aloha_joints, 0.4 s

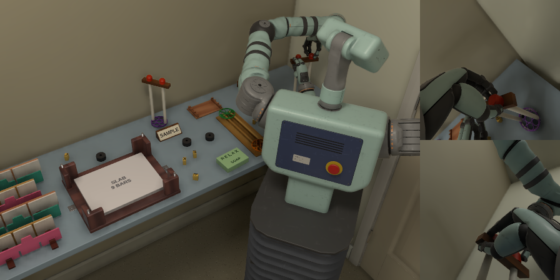R joints 59 -5 -59 56 -91 -58 155, 562 212 198, 82 57 0, 0 0 100, 2, tips 13 29 104, 13 48 106, 6 38 52. L joints 104 41 -84 77 114 -125 155, 602 151 221, 0 0 -100, -55 -83 0, 18, tips 13 -25 104, 20 -55 105, 5 -54 105. Torso joints 252. Base. Camera -1104 -79 1221, 70 28 -66, 37 -93 0
[1.808, 0.708, -1.458, 1.345, 1.984, -2.188, 2.712, 0.22, 0.013, -0.025, 0.104, 0.020, -0.055, 0.105, 0.005, -0.054, 0.105, 1.029, -0.080, -1.027, 0.982, -1.585, -1.015, 2.713, 0.02, 0.013, 0.029, 0.104, 0.013, 0.048, 0.106, 0.006, 0.038, 0.052, 0.252, 0.000, 0.000, 0.000]

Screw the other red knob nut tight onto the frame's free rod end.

[1.621, 0.873, -1.214, 1.589, 1.634, -1.872, 2.020, 0.02, 0.013, -0.034, 0.102, 0.019, -0.050, 0.103, 0.005, -0.049, 0.103, 1.028, -0.081, -1.027, 0.983, -1.585, -1.014, 2.711, 0.00, 0.017, 0.058, 0.090, 0.021, 0.013, 0.084, 0.006, 0.038, 0.052, 0.252, 0.000, 0.000, 0.000]
